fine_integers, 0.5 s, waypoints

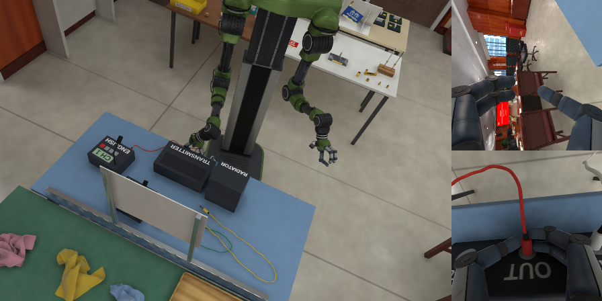R 468 -285 24, 18 -5 -98, 25 97 0, 11, tips 0 -16 129, 12 10 131, -12 15 131. L 530 432 287, 88 41 -26, -24 -11 -97, 32, tips 0 25 130, 12 -24 131, -12 -24 130. Base. Camera 1655 -169 1631, -62 3 -78, -15 98 16
46848,-28539,2443,3794,29359,-399,1076,0,-1575,12886,1152,963,13055,-1151,1460,13052,52979,43196,28722,-16109,10254,-7870,3173,0,2477,12963,1152,-2426,13089,-1151,-2385,13045,0,0,0

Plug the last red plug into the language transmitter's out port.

47038,-28563,2571,3728,29352,-381,3343,0,-2472,12897,1151,2486,13044,-1151,2613,13030,53008,43167,28668,-16102,10340,-7840,3176,0,2498,12971,1152,-2434,13101,-1152,-2426,13050,9,-8,-2
